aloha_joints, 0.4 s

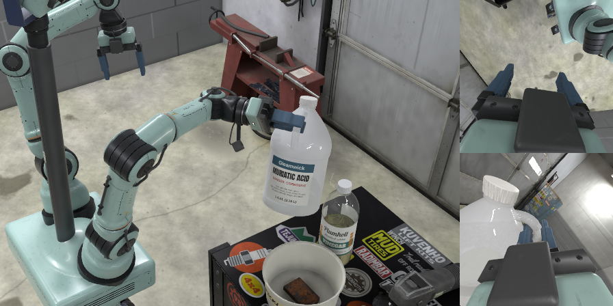R joints -13 -5 4 110 -113 80 46, 408 -374 1329, 53 -85 0, -46 -29 84, 22. L joints -5 -11 28 83 -10 108 -95, 214 140 1297, 4 -11 -99, -84 53 -10, 90. Torso joints 337. Camera -400 -1193 2138, 47 63 -62, 80 -59 0
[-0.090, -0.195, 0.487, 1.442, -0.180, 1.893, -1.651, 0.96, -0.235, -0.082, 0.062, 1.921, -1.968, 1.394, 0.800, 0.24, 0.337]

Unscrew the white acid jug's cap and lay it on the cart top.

[-0.161, -0.109, 0.496, 1.419, -0.094, 1.743, -1.859, 0.91, -0.278, -0.351, 0.073, 2.160, -1.995, 1.143, 0.642, 0.00, 0.337]
